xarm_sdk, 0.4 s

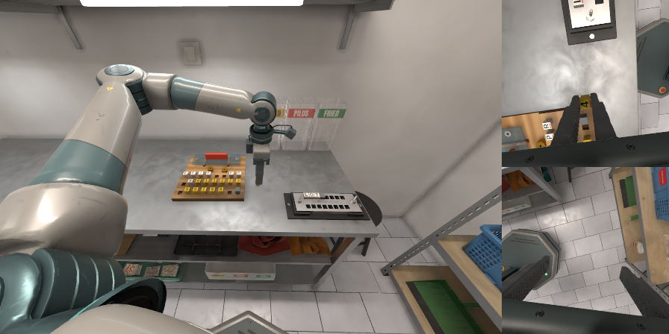R 338 -499 238, 0 0 -100, 0 -100 0, 128. L 537 183 120, 0 1 -100, -92 -40 0, 20. Base. Head 24 41. Camera 131 33 550, 69 31 -66, 41 -91 0
right.set_servo_cartesian([338.3, -499.3, 237.6, 180.0, 0.1, 0.0])
right.set_gripper_position(850)
left.set_servo_cartesian([537.2, 183.4, 119.8, -179.9, 0.6, -66.4])
left.set_gripper_position(131)
base.move(0.0, 0.0, 0.0)
head.move(24.0, 40.9)

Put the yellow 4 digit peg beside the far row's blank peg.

right.set_servo_cartesian([338.3, -499.5, 237.3, 180.1, 0.1, 0.0])
left.set_servo_cartesian([589.0, 45.4, 119.5, -179.9, 0.2, -66.9])
left.set_gripper_position(0)
head.move(23.9, 40.9)
